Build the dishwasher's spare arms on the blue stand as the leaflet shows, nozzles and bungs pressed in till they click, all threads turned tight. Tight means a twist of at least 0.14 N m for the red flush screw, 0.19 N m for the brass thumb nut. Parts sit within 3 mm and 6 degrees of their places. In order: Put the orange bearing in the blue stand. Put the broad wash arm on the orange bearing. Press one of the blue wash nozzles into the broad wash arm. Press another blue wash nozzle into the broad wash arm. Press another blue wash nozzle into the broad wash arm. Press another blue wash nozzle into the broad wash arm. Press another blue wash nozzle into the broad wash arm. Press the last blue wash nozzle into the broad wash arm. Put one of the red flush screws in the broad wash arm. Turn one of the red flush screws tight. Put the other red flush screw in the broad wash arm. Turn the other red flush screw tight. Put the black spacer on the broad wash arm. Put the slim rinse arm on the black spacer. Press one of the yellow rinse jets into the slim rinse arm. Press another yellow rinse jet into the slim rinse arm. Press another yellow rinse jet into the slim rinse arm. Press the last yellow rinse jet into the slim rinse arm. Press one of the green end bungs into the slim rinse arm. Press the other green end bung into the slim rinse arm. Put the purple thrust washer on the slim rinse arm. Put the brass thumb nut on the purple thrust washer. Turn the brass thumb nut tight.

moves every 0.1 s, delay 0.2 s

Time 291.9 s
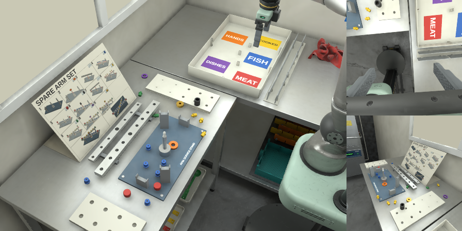C547 R586682523500600500548500588110e627612443

hold
R500503500
R500510500e500509500
R500518500e500518500
R500523500e500522500
R500524500e500521500
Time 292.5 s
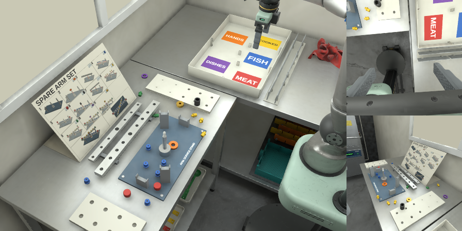C547 R586685523500600500548500588110e627613443

R500523500e500520500
R500518500e500520500
R500509500e501517499
R500502500
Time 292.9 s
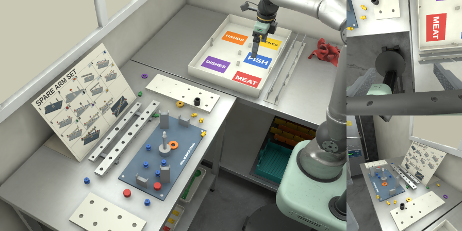C547 R586695523500600500548500588110e626622443

hold
hold
hold
R499500499
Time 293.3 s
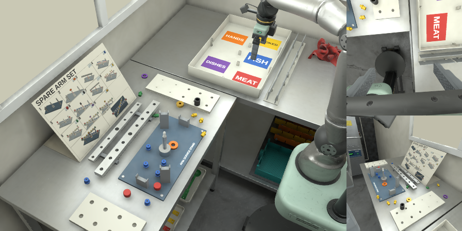C547 R586696523500600500548500588110e627627443

R495497497500499501500
R490495493499497502500
R482504487498494504500
R474517481497491506460
R467527476496488508460
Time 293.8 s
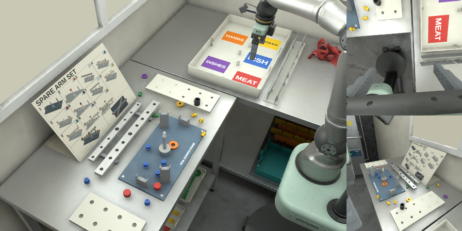C547 R584695522499600499546501589110e627626443

R463532474496486510460
R462534473496486511479
R461535472496486511500
R461535472497485511500
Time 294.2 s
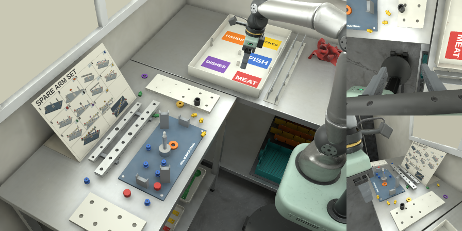C547 R570706512488599493529511595061e625627442

R461535472498485512500
R462534472498486513500
R462534473499486513500
R462534473499487513500
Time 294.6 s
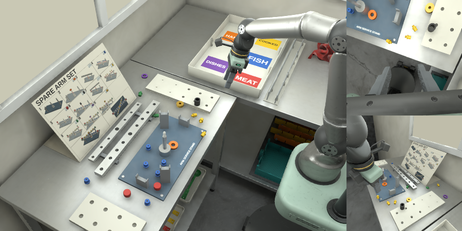C547 R553721499474595484505518598050e619628445

R461534472500487513500
R461534473501487514500
R461535473501487514500
R461535473501488514500
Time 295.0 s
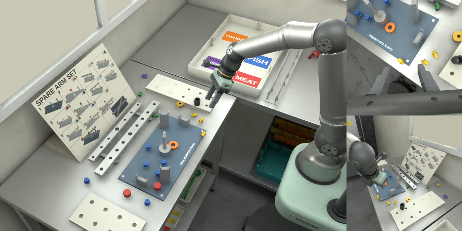C547 R536737487460588476481518597050e610631449

R462534473501488515500
R464532474502489515500e471521520
R466530477502490513500
R472524480502493510500
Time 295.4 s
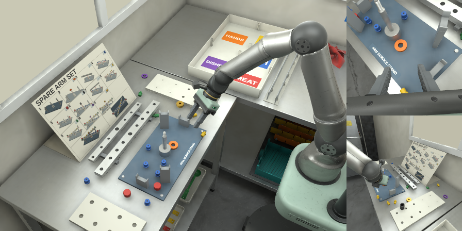C547 R519752475448579468460510591050e598638458

R480517487501496507500
R489508493501498504500
R496503498500499502500
hold
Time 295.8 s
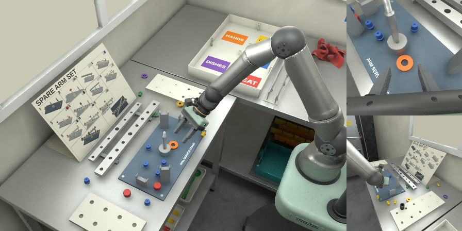C547 R507763466440572464449501586050e588647464

hold
R493506497
R487513494
R488514493
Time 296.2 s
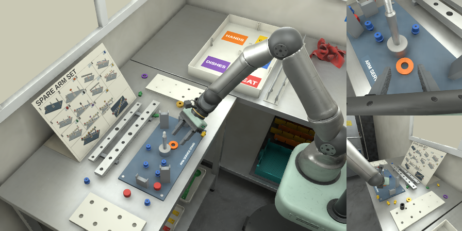C547 R506764465440571463448500585050e587647465

R492510495
R495506497
hold
hold
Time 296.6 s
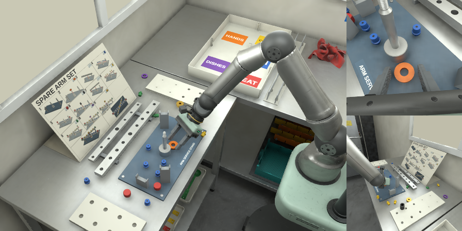C547 R501769463440571463448500585050e582652466

R500500500500500500460
R500500500500500500460
R500500500500500500463
hold
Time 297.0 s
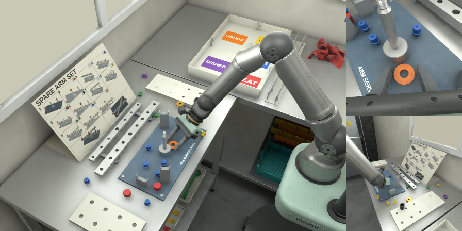C547 R500770463440571463448500585037e582652466

R501499501
R506492503
R511482506501499500500
R511472506501494499500
R507465503501489499500
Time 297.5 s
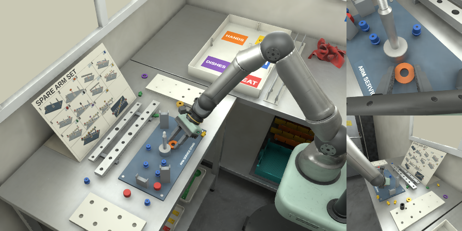C547 R501768463440571463448500585036e583651466

R500457498501485499500
R495452494501483499500
R491454490500482499500
R488459488499483499500
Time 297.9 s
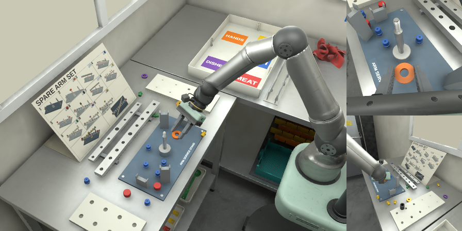C547 R504753464446572456436499577036e590644461

R483470485499485500500
R480482482499487501500
R481496482498490501500
R485505485498492501500
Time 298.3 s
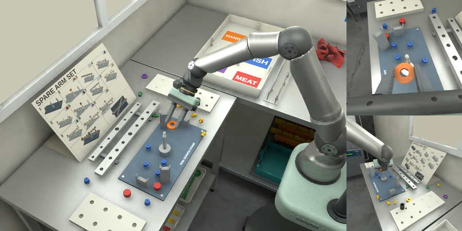C547 R499735459460572444419500558036e590643458

R491506491
hold
R500499500500500501500
hold
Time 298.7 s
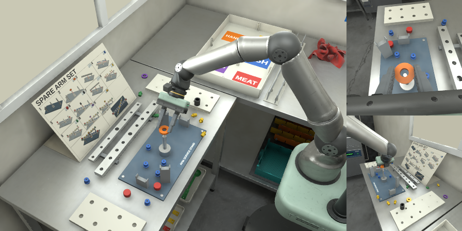C547 R492735453467571438412501548036e584647459

hold
R500511501
R501521502e492507501
R501521502e492507501
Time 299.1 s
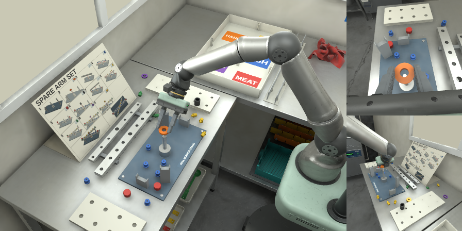C547 R492735453466571438412500548036e584647459

R501516500501500499500e494506502
R500518501
R500524500
R500530500
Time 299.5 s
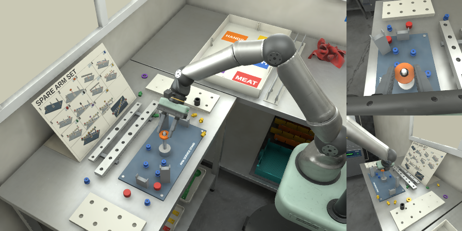C547 R493744453466571438412500548036e580651460

R500533500
R500529500
R500521500
R500511500
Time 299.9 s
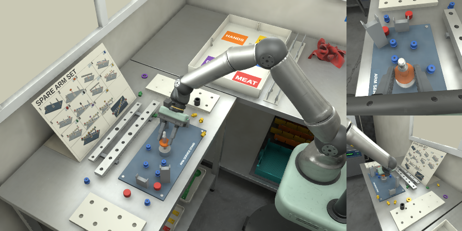C547 R493756453467571438412500548036e576656463

hold
R500500500
hold
R500500500500500500511
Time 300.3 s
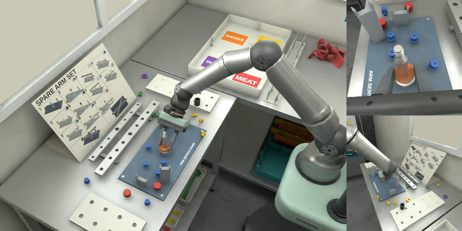C547 R493762453466571438412500548036e574658465

hold
hold
hold
R500498500
R500489500
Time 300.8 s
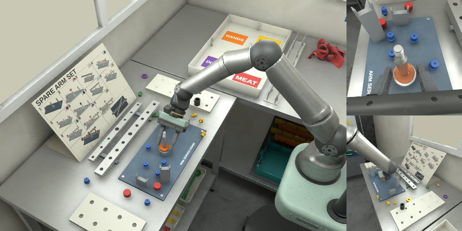C547 R493762453466571438412500548047e574658465

R500477500
R500464500
R500456500501499500481e514480486
R500457500506494501500e512481482
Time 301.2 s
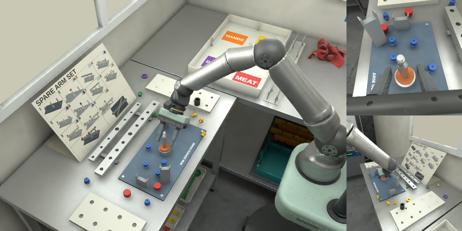C547 R493755453466571438412500548047e576656464

R499466497510490501500
R498481491511489500500
R496495484511488500500
R495510478513485499500
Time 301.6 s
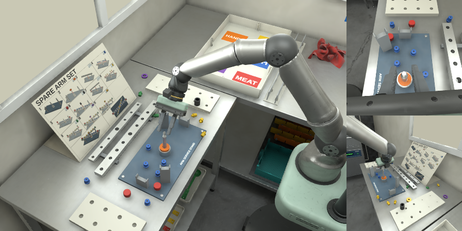C547 R492737452473578444407494537028e582647455

R494522474515482499500
R493529471515479498500
R493531471515478497500
R494530472514478496500
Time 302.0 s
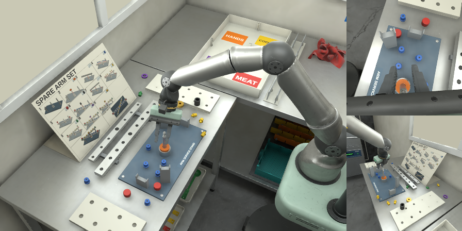C547 R490744442485588455401490513028e577649449

R494527474512479496500
R495522480509484496500
R497517485506489497500
R499509492503494499500
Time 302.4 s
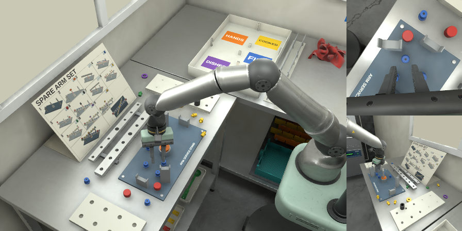C547 R487756431503596471402497479028e567658440

hold
hold
hold
hold
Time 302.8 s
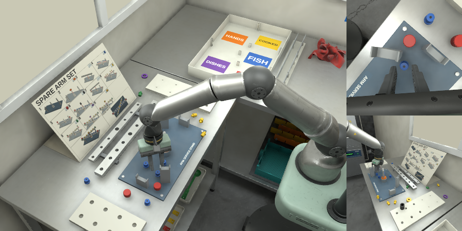C547 R487759428507597476404500472028e563661436

R501510498
R502519496
R501520495e494508496
R501514496e495506495
R501508497
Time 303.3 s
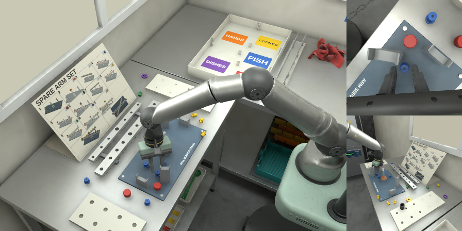C547 R487764427507597475404500472028e562663436

R500503499
hold
R500500500500500500472
hold
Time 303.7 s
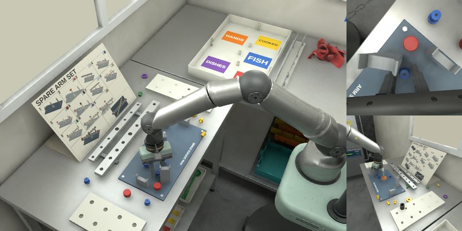C547 R488768426507597475404500472028e561664435

hold
hold
R500498501
R501490503
R503480507
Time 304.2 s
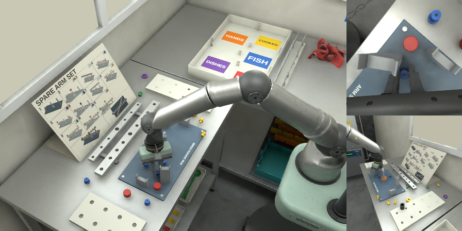C547 R488768426507597475404500472016e561664435

R508475510500496500500
R513475512500492499500
R516483513500491499500
R518494514500492500500
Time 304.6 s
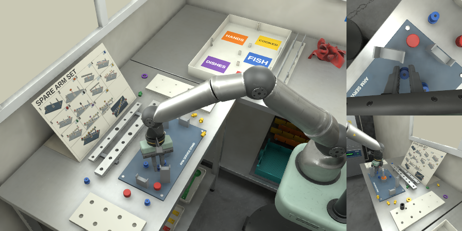C547 R489760428507597476405500470016e564660436

R519507514500492500500
R519517514500491500500
R516521512500491499500
R513519510500493500500
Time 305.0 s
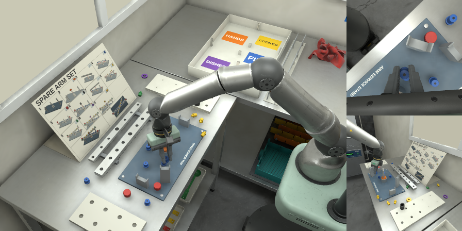C547 R497757434511597477409500458016e569655439

R507516506500496500500
R502511502
R500508500
R500504500
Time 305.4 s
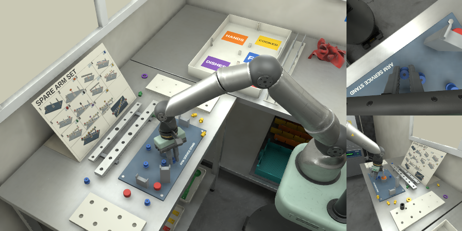C547 R503765439513597478414500448016e568657442

R500502500
hold
hold
R500500500500500500510
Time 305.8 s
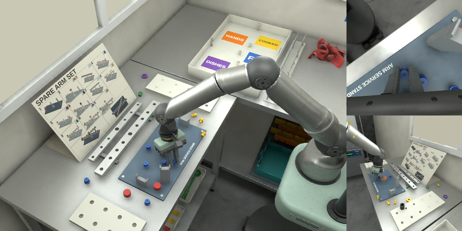C547 R503768439514597478414500448016e567658442

R500500500500500500509
hold
hold
R499493501
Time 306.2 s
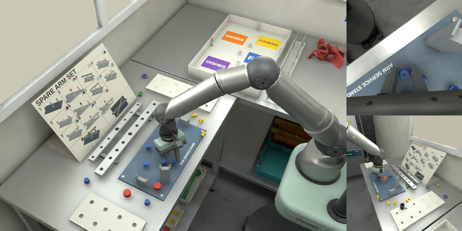C547 R503768439514597478414500448025e567658442

R498481503e505493497
R497468505500502500500e510488496
R497458506501506501500e516484496
R493454507501511501521e516484497
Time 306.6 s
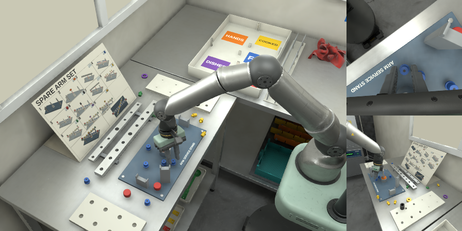C547 R502762440513597478414500449025e568656442

R488457509501515501500e511489498
R480461515502517501500
R472461521502519501500
R467467525501520502500
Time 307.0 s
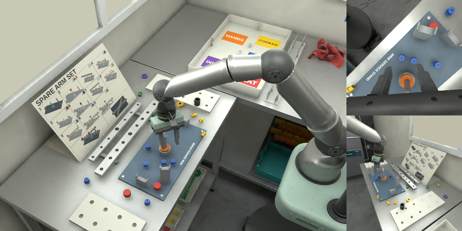C547 R498743444508597478406499465046e574650441

R466478526501519502500
R465494527500518502500
R463511528500518502500
R463525528500520502500
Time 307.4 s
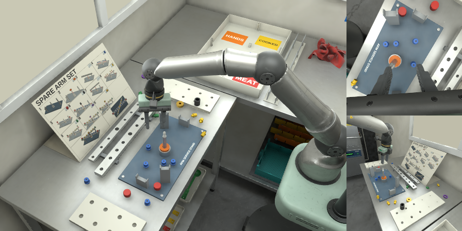C547 R483730454499598479400497494046e571654443

R464536527499522502500
R466543525498522503500
R470545523498521503500
R476539518498517503500
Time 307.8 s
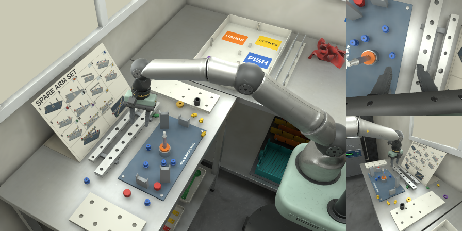C547 R468742467490597480403495525046e560669449

R481532515499513502500
R488521509499508501500
R495509503
R499501501500501501500
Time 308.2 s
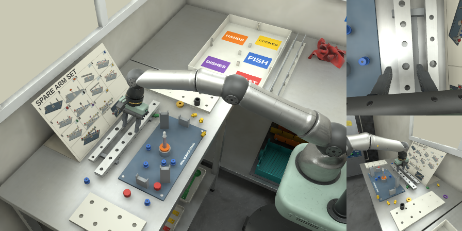C547 R458758474483597480412494547046e552685455

hold
hold
R500511500
R500521500
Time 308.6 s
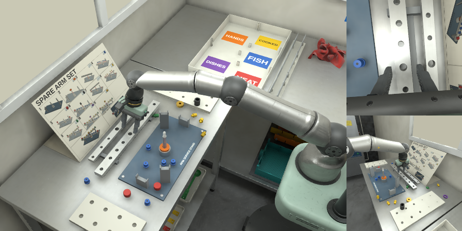C547 R457759474481596480413493549046e552687455

R500521500
R500514500
R501508500
R500504500
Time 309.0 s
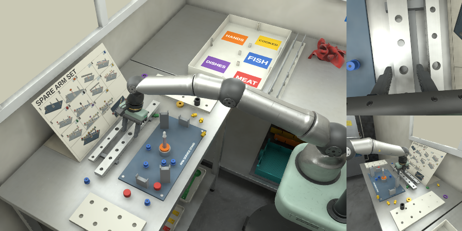C547 R457766474481596480413493549046e551690455

hold
hold
R500500500500500500460
R500500500500500500460
R500500500500500500460
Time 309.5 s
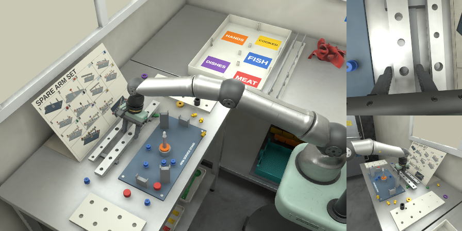C547 R457768474481596480413493549046e551691456

R500500500500500500490
R500500500500500500490
R500500500500500500490
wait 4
R502487499e501492495
R505473498
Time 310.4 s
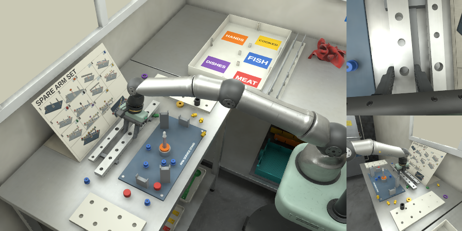C547 R457768474482596480413493549036e551691456

R512457493500500500500
R519449490499500499500
R526446486499499498500
R530449484499499498500
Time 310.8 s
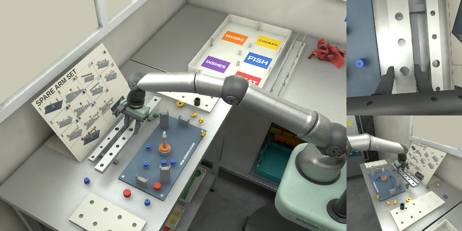C547 R460758473482596480413494549036e553682453

R533458481499500498500
R536469480499500498500
R540483478499499498500
R543493477499499498500e531466484
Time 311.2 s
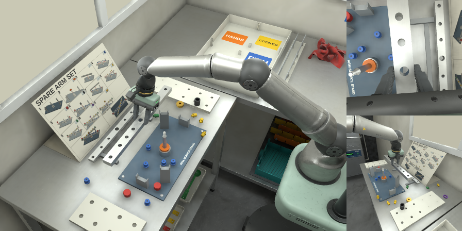C547 R472737466484597479413496549036e565662448

R537501480e526474486
R528504485499500499500e518483491
R515503492
hold
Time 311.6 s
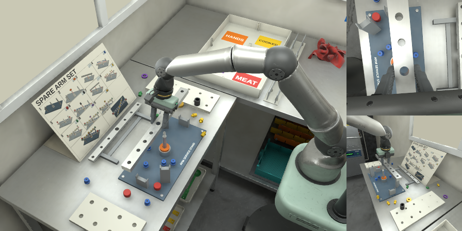C547 R489733457486597478412499548036e578647441

R500499500
hold
R500500500
R500506500501500502500
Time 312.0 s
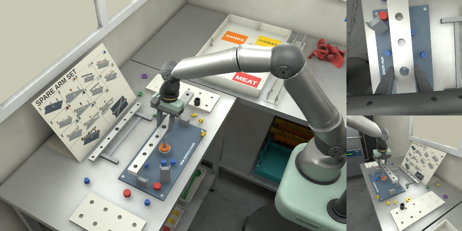C547 R493734455487597477412500548036e580645440

R500512500502501505500
R500515500
R501515500
R500514500
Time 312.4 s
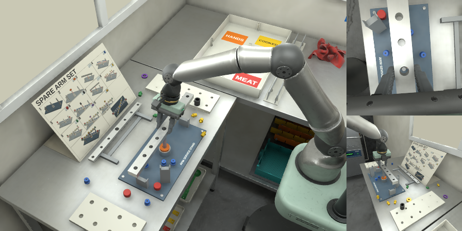C547 R493738454484596479413496548036e581644440

R501514500
R500520501
R500526501
R500525500
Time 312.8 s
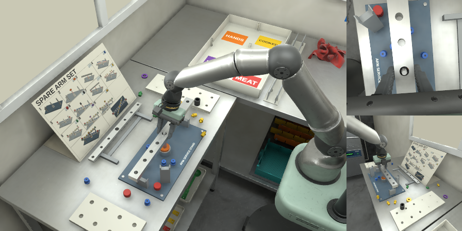C547 R493745454483596479413495549036e579646440

R500520500
R501515500
R501510500
R501505500
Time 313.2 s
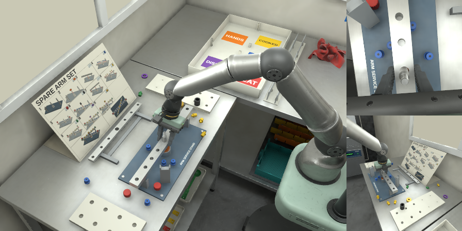C547 R493756454483596479413495549036e575650442

hold
hold
R500500500500500500510
R500500500500500500507
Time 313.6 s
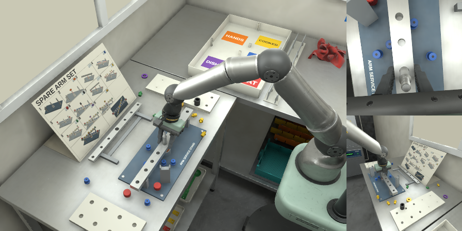C547 R493759454483596479413495549036e574651443

R500498500
R500489500
R500477500
R500464500501498500500
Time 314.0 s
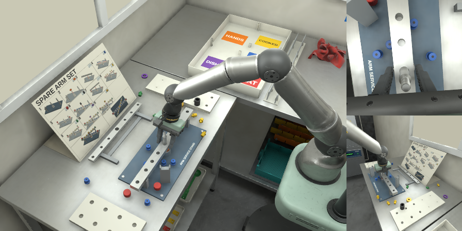C547 R493759454483596479413495549043e574651443

R500457500503493501485e515487492
R501459499505484501500e513489492
R501465498507477501500
R503477494507477501500
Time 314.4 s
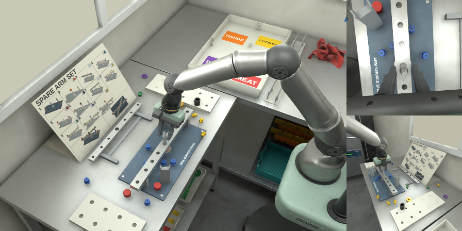C547 R493744455483597480411493544028e579646440

R507491487506478500500
R511507480507475500500
R513520478508471500500
R513529478508467499500
